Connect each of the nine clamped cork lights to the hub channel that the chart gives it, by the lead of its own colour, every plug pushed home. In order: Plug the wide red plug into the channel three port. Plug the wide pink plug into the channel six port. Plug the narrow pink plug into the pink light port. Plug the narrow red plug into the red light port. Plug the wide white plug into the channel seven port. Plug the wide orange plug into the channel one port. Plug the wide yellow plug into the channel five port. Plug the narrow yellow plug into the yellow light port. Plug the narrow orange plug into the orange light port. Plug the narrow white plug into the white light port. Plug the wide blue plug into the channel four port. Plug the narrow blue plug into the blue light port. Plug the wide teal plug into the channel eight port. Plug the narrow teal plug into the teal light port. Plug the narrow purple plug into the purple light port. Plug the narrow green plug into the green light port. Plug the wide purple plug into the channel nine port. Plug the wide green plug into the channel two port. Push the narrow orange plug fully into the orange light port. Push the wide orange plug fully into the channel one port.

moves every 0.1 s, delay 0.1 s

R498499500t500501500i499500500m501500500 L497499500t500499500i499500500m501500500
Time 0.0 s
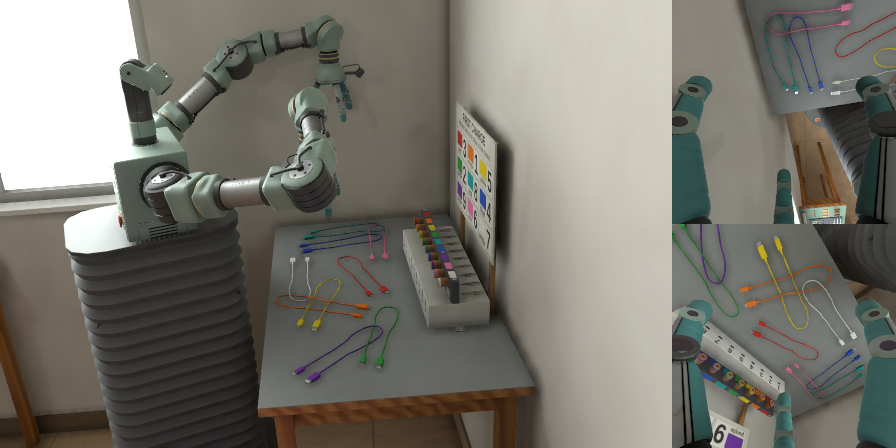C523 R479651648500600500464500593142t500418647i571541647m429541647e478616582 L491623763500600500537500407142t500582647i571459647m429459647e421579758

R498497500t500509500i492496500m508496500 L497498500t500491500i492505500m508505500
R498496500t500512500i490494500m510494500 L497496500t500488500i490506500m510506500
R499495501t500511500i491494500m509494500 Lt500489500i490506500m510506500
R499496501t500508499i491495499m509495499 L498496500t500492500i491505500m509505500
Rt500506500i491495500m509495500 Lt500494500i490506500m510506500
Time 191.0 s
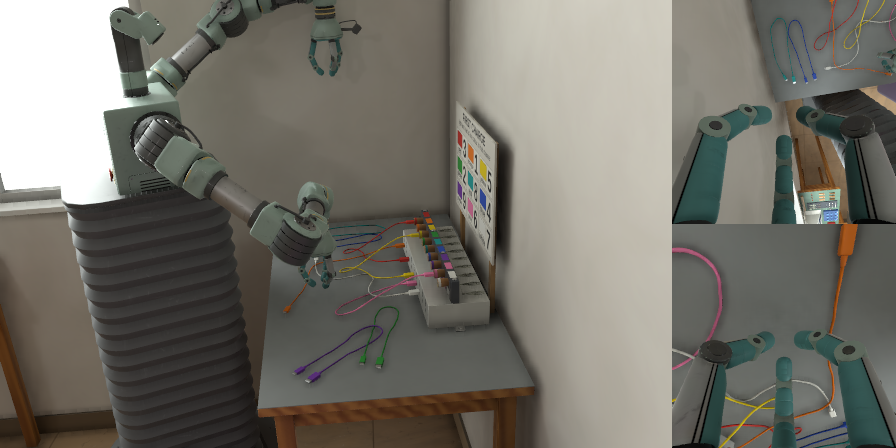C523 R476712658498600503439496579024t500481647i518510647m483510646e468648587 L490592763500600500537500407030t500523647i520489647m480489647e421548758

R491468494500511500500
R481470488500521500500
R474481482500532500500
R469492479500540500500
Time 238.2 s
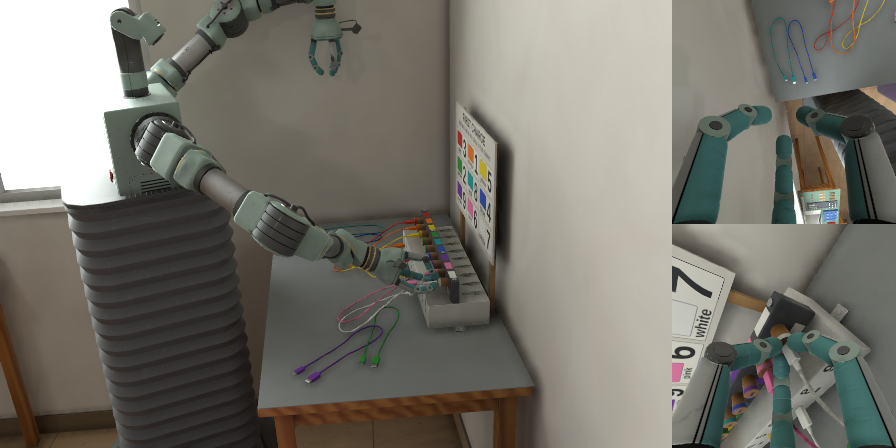C523 R546696618590543503457590499020t500482645i516508645m484508645e463632565 L490592763500600500537500407030t500523647i520489647m480489647e421548758

Rt500495502i505504502m495505502
Rt500499500m497503501
Rt500501500i499499500
hold
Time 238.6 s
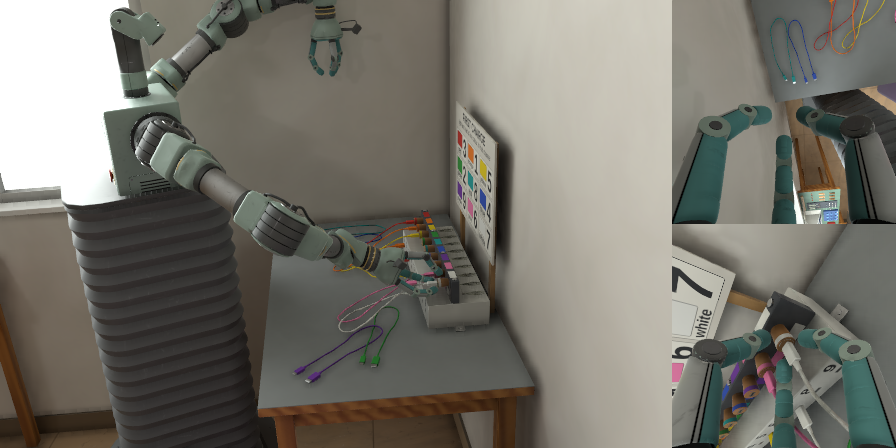C523 R546696618590543503457590499031t500477647i520512647m480512647e463632565 L490592763500600500537500407030t500523647i520489647m480489647e421548758

hold
R490489502500500501500t500502499i496498498m503498499
R481480503500500503500t500505498i492495497m507495497
R469474506500502510500t500501500i500499500m501499500
R460475510500505518500t500499501e503478494
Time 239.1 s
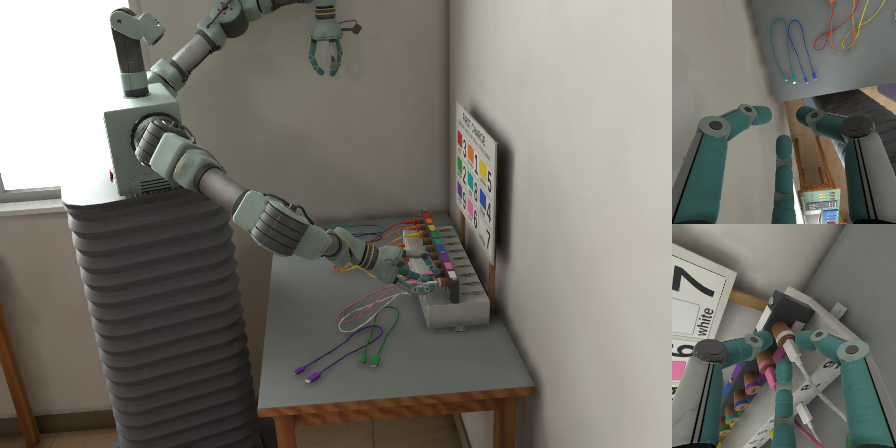C523 R543693619589545503455589499022t500480645i516509645m483510645e462630562 L490592763500600500537500407030t500523647i520489647m480489647e421548758

R457479515500509523500e510480503
R457484519500512526500
R460488523501515527500
R462490526502518527500
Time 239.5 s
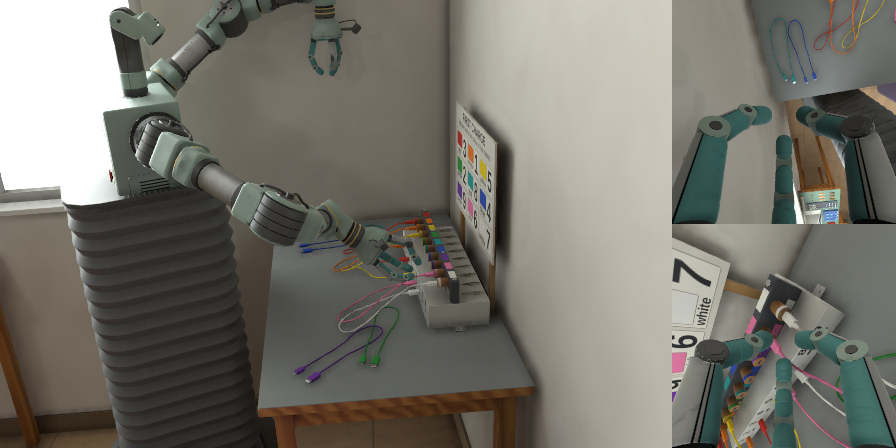C523 R530687623576564496436577505027t500478647i519510646m481511646e465624564 L490592763500600500537500407030t500523647i520489647m480489647e421549758

R462491530504521527500
R461492534506525527500
R457493541509530528500
R453494547511535527500
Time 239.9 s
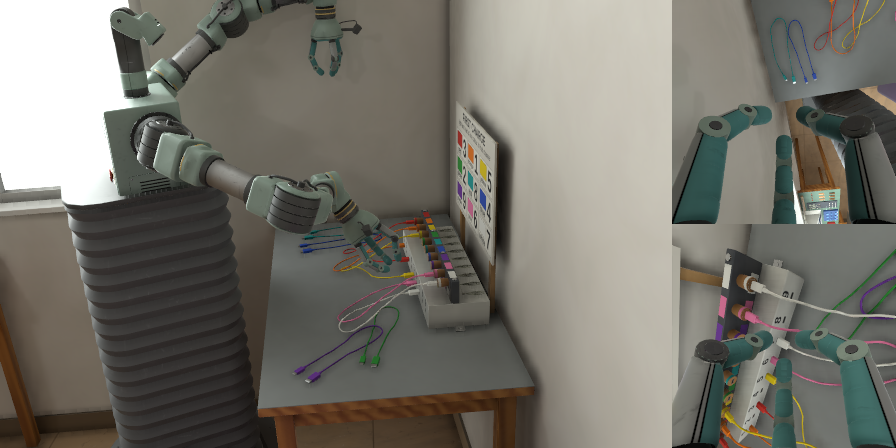C523 R518686632553584485420555526027t500478647i519510646m481511646e473622575 L490592763500600500537500407030t500523647i520489647m480489647e421548758

R450496554513540525500
R449498558513543522500
R449501561513545517500
R450503562512546513500
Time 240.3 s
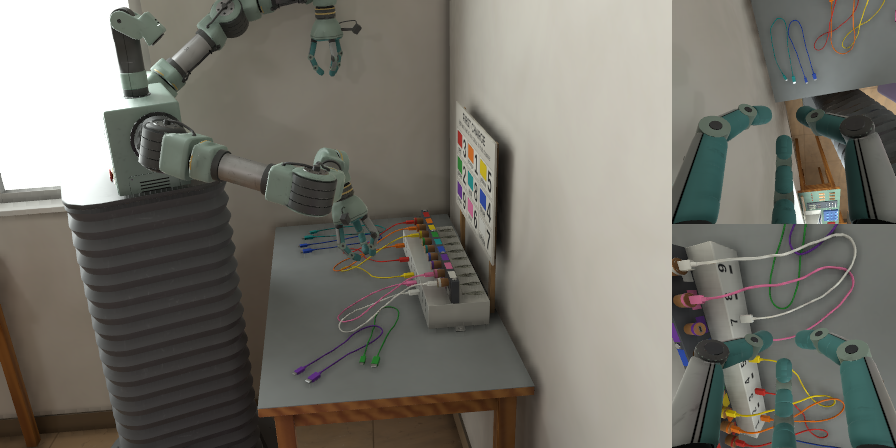C523 R500686650519597483432525569027t500478647i519510646m481511646e481619591 L490592763500600500537500407030t500523647i520489647m480489647e421548758

R452504562510547508500
R454506562509547506500
R456507562507547503500
R457509563505547502500
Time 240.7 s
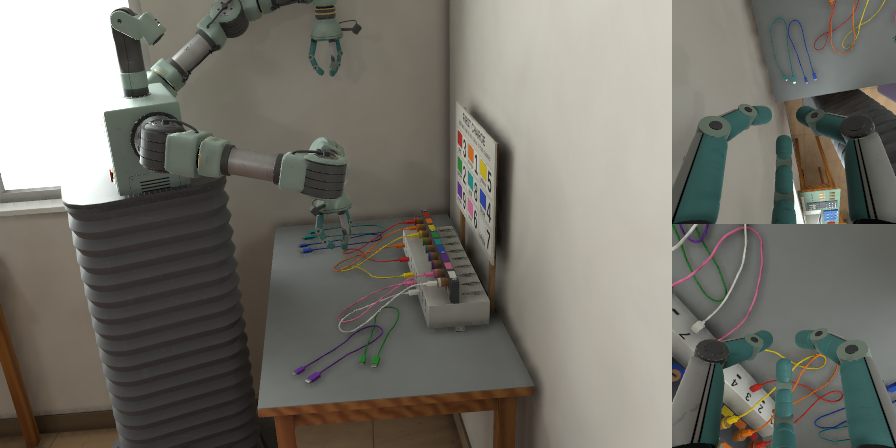C523 R488688668505599487467514594027t500478647i519510646m481511646e485619608 L490592763500600500537500407030t500523647i520489647m480489647e421548758

R459511564503548501500
R460512566502550500500
R462515567501551500500
R464516567501552500500
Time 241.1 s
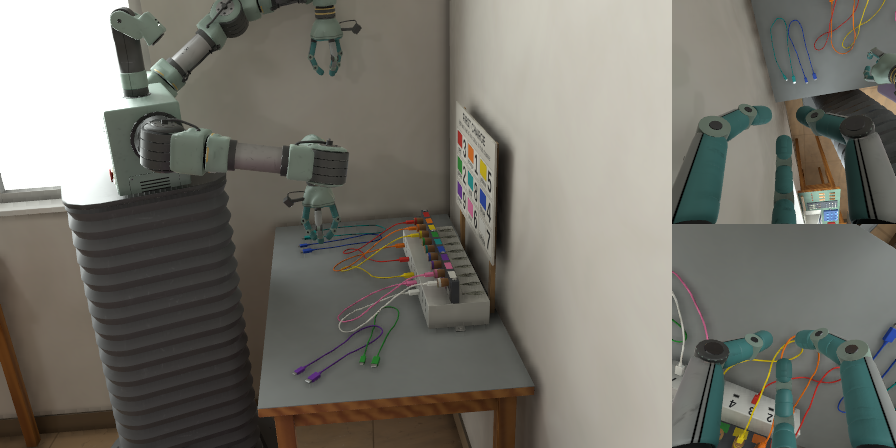C523 R475692688498599490519511598027t500478647i519510646m481511646e486619629 L490592763500600500537500407030t500523647i520489647m480489647e421548758

R468519566502552499500e484514563
R471521564503552498500
R477525561504551496500
R484527557505550494500
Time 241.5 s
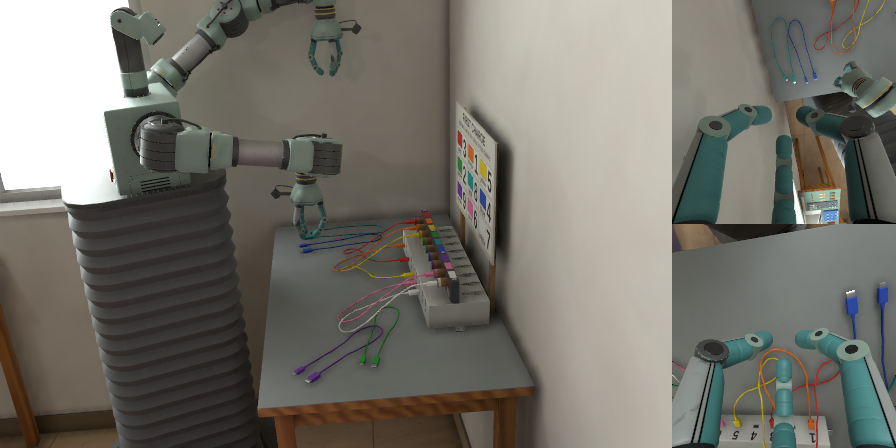C523 R465699712495600494573508568027t500478647i519510646m481511646e481622649 L490592763500600500537500407030t500523647i520489647m480489647e421548758

R493529548506545492500
R502528538506537491500
R509525525504525493500
R512521515503515495500
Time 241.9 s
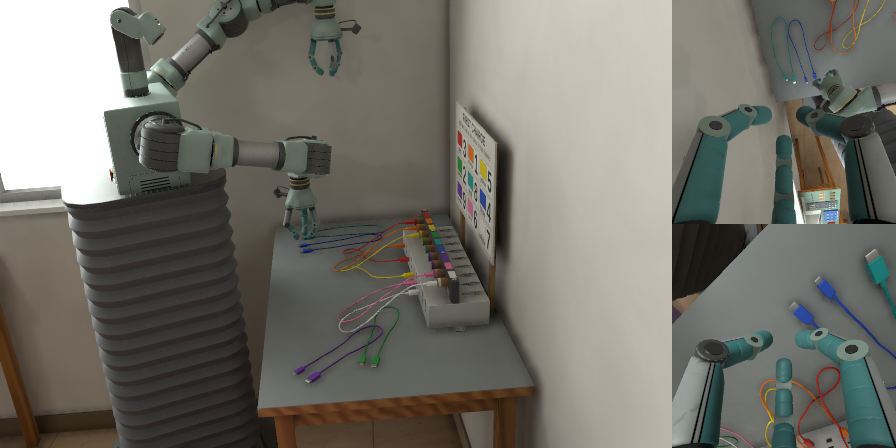C523 R464708725501600499594500534027t500478647i519510646m481511646e474628660 L490592763500600500537500407030t500523647i520489647m480489647e421548758

R510513506
hold
hold
hold
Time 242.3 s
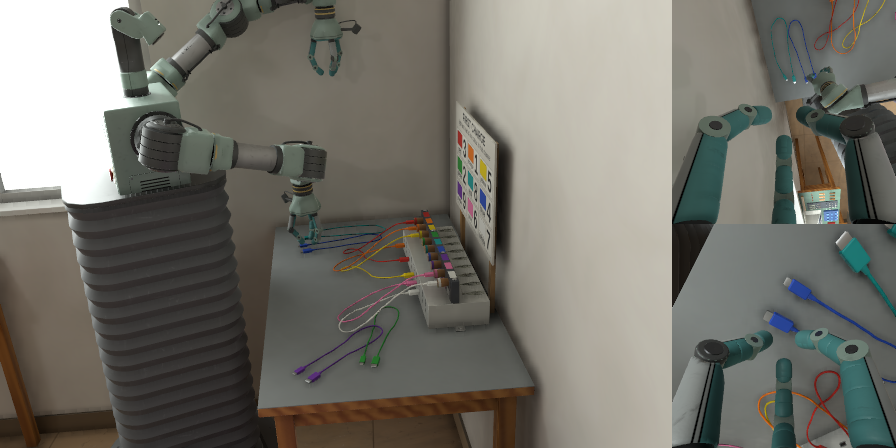C523 R467712728504600500597496525027t500478647i519510646m481511646e473630661 L490592763500600500537500407030t500523647i520489647m480489647e421548758

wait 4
R500499498
hold
hold
R500498498
hold
hold
hold
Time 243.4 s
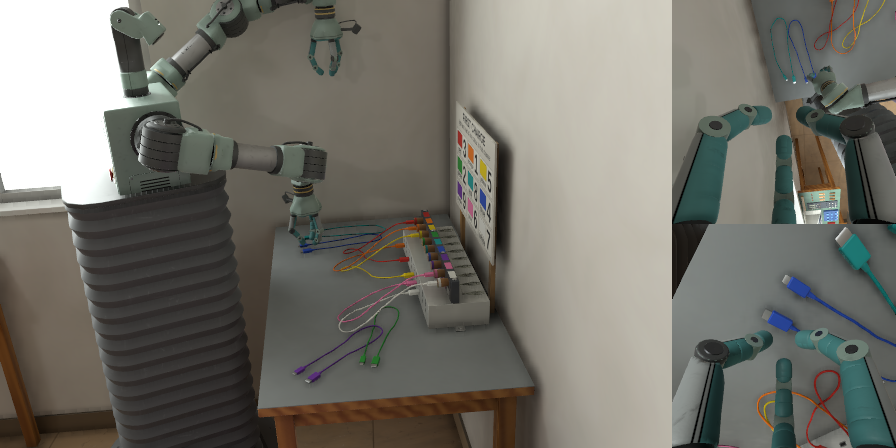C523 R467712727504600501597496525027t500478647i519510646m481511646e473630661 L490592763500600500537500407030t500523647i520489647m480489647e421548758

R495505502
R491511504501499501500
R489515505
R491516504
R495514502500500500500
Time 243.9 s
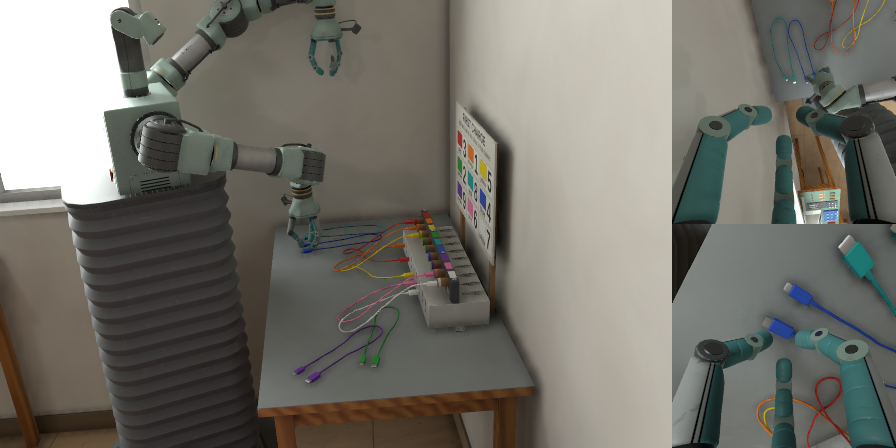C523 R465716729503600501597497526027t500478647i519510646m481511646e471633662 L490592763500600500537500407030t500523647i520489647m480489647e421548758

R497514500
R498512500
R499510499t500503500i497499500m503498500
R500507499t500505498i495498498m505497498
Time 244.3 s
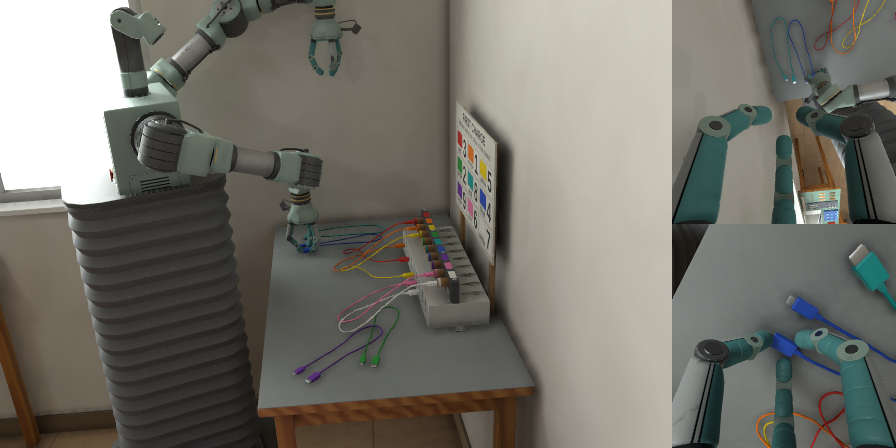C523 R464720729503600501597497526027t500479646i519510646m481511646e469636663 L490592763500600500537500407030t500523647i520489647m480489647e421548758

Rt500506498i492496497m507496497
Rt500506498i493496497m507496497
R502503499i494496497m506497497
R502499499t500506499i493496497m507496497
